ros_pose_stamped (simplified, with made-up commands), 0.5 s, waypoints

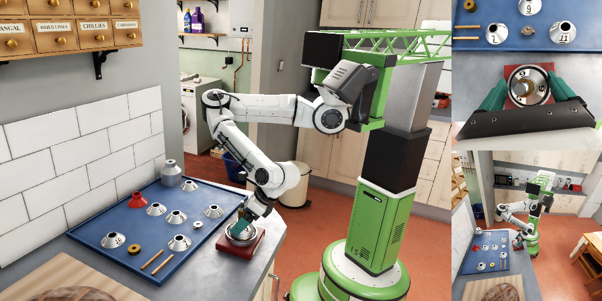R 661 -4 83, 36 -41 -84, -75 -66 0, 83. Base. Camera 1120 692 689, -46 -79 -40, -87 50 1
pose: {position: {x: 0.6609, y: -0.0042, z: 0.0826}, orientation: {x: 0.875, y: -0.393, z: 0.259, w: 0.115}}
gripper: {position: 0.0825}
base: {forward: 0.0000, left: 0.0000, turn_left: 0.000}

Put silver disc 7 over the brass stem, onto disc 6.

pose: {position: {x: 0.6801, y: -0.0129, z: 0.1395}, orientation: {x: 0.886, y: -0.366, z: 0.262, w: 0.107}}
base: {forward: 0.0001, left: 0.0001, turn_left: 0.000}
